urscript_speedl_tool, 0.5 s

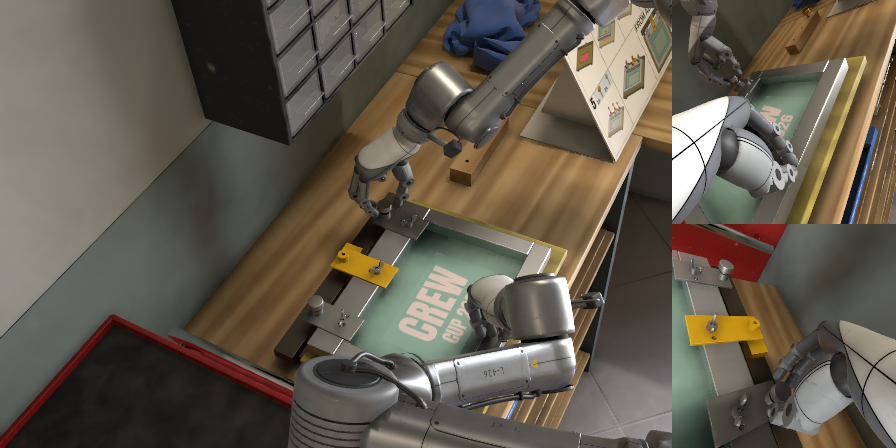R -26 1026 999, 1 100 1, -99 1 -17, 26, tips 15 29 134, 26 72 135, 6 72 135, -11 43 70. L 136 1048 735, 0 100 1, 36 1 -93, 0, tips 18 -45 133, 24 -57 134, 6 -59 134, -11 -61 131. Base. Camera 1926, -8 73 68, 99 11 0

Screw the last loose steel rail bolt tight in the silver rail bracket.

speedl(in_tool([-0.002, 0.001, 0.001, -0.01, -0.02, -0.95]), a=5) # right
rq_move(191) # right
set_thumb([0.000, 0.000, 0.000]) # right
set_index([0.000, 0.000, 0.000]) # right
set_middle([0.000, 0.000, 0.000]) # right
set_ring([0.000, 0.000, 0.000]) # right
speedl(in_tool([0.000, 0.000, 0.000, 0.00, 0.00, 0.00]), a=5) # left
rq_move(249) # left
set_thumb([0.000, 0.000, 0.000]) # left
set_index([0.000, 0.000, 0.000]) # left
set_middle([0.000, 0.000, 0.000]) # left
set_ring([0.000, 0.000, 0.000]) # left
set_base([0.000, 0.000, 0.000])
